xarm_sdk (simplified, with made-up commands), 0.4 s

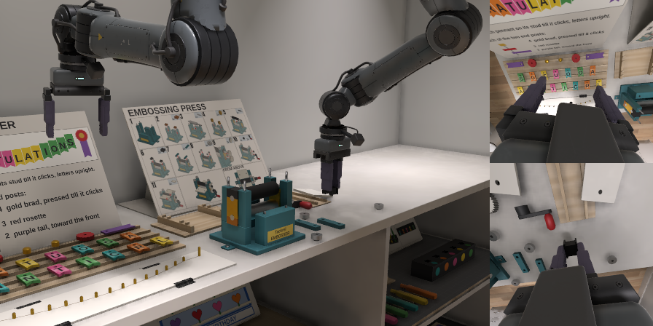R 222 -368 69, 1 0 -100, 1 -100 0, 24. L 400 246 253, 10 0 -99, -29 -96 -3, 94. Base. Camera -635 790 413, 70 -69 -20, -70 -71 1
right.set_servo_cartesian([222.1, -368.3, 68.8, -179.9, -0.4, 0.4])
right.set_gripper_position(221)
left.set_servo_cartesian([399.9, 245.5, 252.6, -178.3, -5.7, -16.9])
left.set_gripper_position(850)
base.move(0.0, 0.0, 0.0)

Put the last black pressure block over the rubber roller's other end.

right.set_servo_cartesian([210.1, -269.1, 123.3, -179.8, -0.3, 0.4])
right.set_gripper_position(4)
left.set_servo_cartesian([399.9, 245.9, 252.6, -178.2, -5.7, -16.9])
base.move(0.0, 0.2, 0.0)
